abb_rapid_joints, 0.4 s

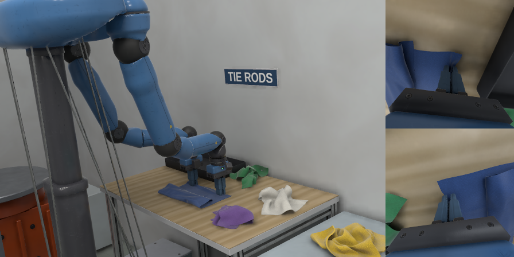R joints -17 14 70 0 -84 -71, 496 -85 873, 1 0 -100, -100 2 -1, 8. L joints -16 13 72 0 -84 -75, 493 98 873, 0 0 -100, 100 -1 0, 7. Torso joints 845. Base. Camera -632 -1452 1544, 58 78 -22, 79 -61 -9
T_ROB_R: MoveAbsJ [-17.5,13.9,70.2,-0.2,-83.7,-71.5], vmax, fine, tool0;
T_ROB_R: g_MoveTo 7.6;
T_ROB_L: MoveAbsJ [-16.0,12.8,71.8,-0.1,-84.3,-74.8], vmax, fine, tool0;
T_ROB_L: g_MoveTo 7.3;
Set_torso [845.1];
Set_base [0.0,0.0,0.0];

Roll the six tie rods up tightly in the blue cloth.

T_ROB_R: MoveAbsJ [-17.7,13.2,70.9,-0.2,-83.7,-71.2], vmax, fine, tool0;
T_ROB_R: g_MoveTo 1.8;
T_ROB_L: MoveAbsJ [-16.1,12.2,72.1,-0.1,-84.3,-74.7], vmax, fine, tool0;
T_ROB_L: g_MoveTo 1.8;
Set_base [0.1,0.1,0.0];
